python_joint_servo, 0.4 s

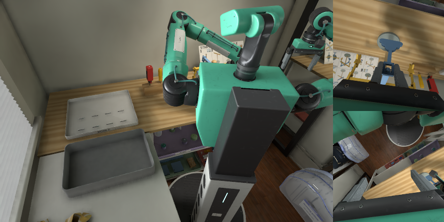R joints 133 71 -78 137 -39 112 -102, 260 -299 468, 0 0 -100, 0 100 0, 110. L joints 113 4 -105 116 83 -90 134, 470 -38 267, 47 21 -86, -42 91 -1, 27. Torso joints 642. Base. Camera -594 240 890, 75 5 -66, 9 -100 2
right.servo_j([2.319, 1.247, -1.356, 2.395, -0.679, 1.960, -1.779])
right.gripper.move(0.110)
left.servo_j([1.974, 0.077, -1.832, 2.016, 1.444, -1.563, 2.343])
left.gripper.move(0.027)
torso.move(0.642)
base.move(0.000, 0.000, 0.000)

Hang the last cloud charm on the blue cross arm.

left.servo_j([1.968, 0.076, -1.838, 2.014, 1.436, -1.560, 2.344])
left.gripper.move(0.000)
